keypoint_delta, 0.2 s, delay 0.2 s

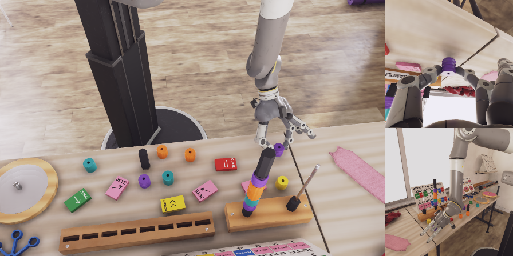R 283 847 556, 26 82 -52, 89 0 45, 30, tips 0 -28 175, 30 113 166, 0 25 178, -30 113 166. Base. Camera 896, 0 80 60, 100 0 0

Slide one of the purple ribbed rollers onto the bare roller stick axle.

R492420488505499506481499489t500509497i500487508m500487496r500487508 B500500500
